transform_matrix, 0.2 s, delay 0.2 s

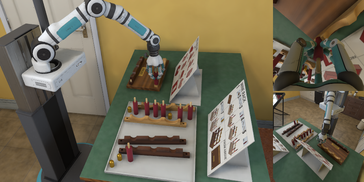R 542 403 104, 8 -7 -99, 100 1 8, 28, tips 0 -22 145, 21 -7 146, 13 18 147, -13 18 146, -21 -7 146. Base. Camera 1023 -928 1043, -34 73 -60, 92 38 -7
matrix: -0.002 0.997 0.082 0.542 0.997 0.008 -0.072 0.403 -0.073 0.081 -0.994 0.104; gripper: 0.028; thumb: 0.000 -0.022 0.145; index: 0.021 -0.007 0.146; middle: 0.013 0.018 0.147; ring: -0.013 0.018 0.146; little: -0.021 -0.007 0.146
base: 0.000 0.000 0.000

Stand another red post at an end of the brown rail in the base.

matrix: -0.002 0.997 0.082 0.542 0.997 0.008 -0.072 0.403 -0.073 0.081 -0.994 0.109; gripper: 0.042; thumb: 0.000 -0.029 0.146; index: 0.027 -0.009 0.146; middle: 0.017 0.024 0.146; ring: -0.017 0.024 0.146; little: -0.028 -0.009 0.146
